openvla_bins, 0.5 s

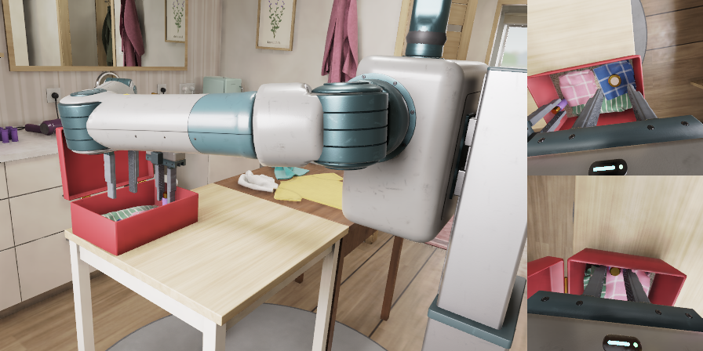R -312 72 1316, -6 95 30, 82 22 -52, 36. L -376 40 1099, -7 95 30, -60 20 -78, 54. Base. Camera 534, 7 -95 -30

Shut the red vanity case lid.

136 77 111 128 128 128 72 128 128 128 128 128 128 108 128 128 128
